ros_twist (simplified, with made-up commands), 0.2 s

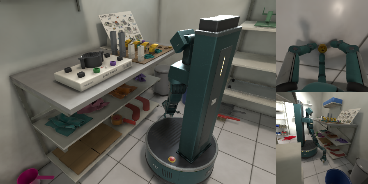R 383 -333 17, 0 0 -100, 5 100 0, 41, tips 0 -25 152, 31 18 153, -21 12 152. Base. Camera -515 821 1199, 67 -54 -50, -64 -77 -2

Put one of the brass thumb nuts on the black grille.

twist: {linear: {x: -0.014, y: 0.013, z: -0.005}, angular: {x: 0.01, y: 0.01, z: 0.03}}
gripper: {position: 0.046}
thumb: {thumb_x: 0.000, thumb_y: 0.000, thumb_z: 0.000}
index: {index_x: -0.014, index_y: -0.005, index_z: 0.000}
middle: {middle_x: 0.000, middle_y: 0.000, middle_z: 0.000}
cmd_vel: {linear: {x: 0.000, y: 0.000}, angular: {z: 0.00}}
